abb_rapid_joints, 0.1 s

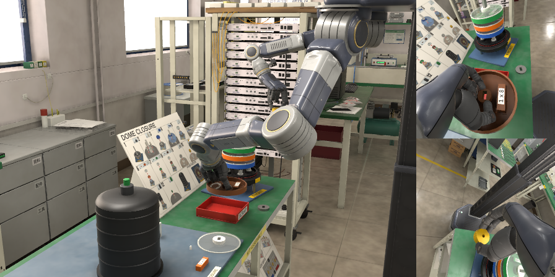R joints 54 86 -105 66 111 -107 -149, 410 -364 287, 0 0 -100, -95 32 0, 24, tips 15 25 124, 24 64 125, 6 63 126, -10 42 56, -22 42 51. L joints 70 46 -103 80 90 -57 -44, 396 153 126, -31 -22 -93, -58 81 0, 13, tips 17 -27 106, 18 -66 108, 6 -45 62, -10 -42 56, -22 -42 51. Torso joints 770. Base. Camera -111 1341 611, 42 -87 -25, -90 -44 0
T_ROB_R: MoveAbsJ [54.1,86.1,-104.8,65.7,111.1,-107.0,-149.1], vmax, fine, tool0;
T_ROB_R: g_MoveTo 23.6;
T_ROB_R: Set_thumb [15.1,24.9,124.3];
T_ROB_R: Set_index [24.1,63.6,125.4];
T_ROB_R: Set_middle [5.9,63.4,125.6];
T_ROB_R: Set_ring [-9.7,42.4,56.0];
T_ROB_R: Set_little [-21.8,41.9,50.9];
T_ROB_L: MoveAbsJ [69.9,45.8,-103.1,80.1,89.8,-57.2,-43.7], vmax, fine, tool0;
T_ROB_L: g_MoveTo 12.8;
T_ROB_L: Set_thumb [17.2,-27.3,106.4];
T_ROB_L: Set_index [18.1,-65.7,107.9];
T_ROB_L: Set_middle [6.3,-44.6,62.5];
T_ROB_L: Set_ring [-10.0,-42.5,56.1];
T_ROB_L: Set_little [-21.7,-41.7,51.2];
Set_torso [769.9];
Set_base [0.0,0.0,0.0];

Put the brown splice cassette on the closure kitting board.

T_ROB_R: g_MoveTo 8.8;
T_ROB_R: Set_thumb [16.4,41.9,120.3];
T_ROB_R: Set_index [22.4,53.7,122.4];
T_ROB_R: Set_middle [5.7,56.5,123.0];
T_ROB_R: Set_ring [-10.6,42.1,56.0];
T_ROB_R: Set_little [-21.4,41.9,50.8];
T_ROB_L: MoveAbsJ [76.8,44.3,-105.2,75.8,91.8,-57.4,-51.6], vmax, fine, tool0;
T_ROB_L: g_MoveTo 0.0;
T_ROB_L: Set_thumb [17.9,-35.6,102.9];
T_ROB_L: Set_index [19.6,-55.5,103.4];
T_ROB_L: Set_middle [6.3,-44.6,62.4];
T_ROB_L: Set_ring [-10.4,-42.0,56.5];
T_ROB_L: Set_little [-21.3,-41.3,51.6];
Set_base [0.1,-0.1,0.0];
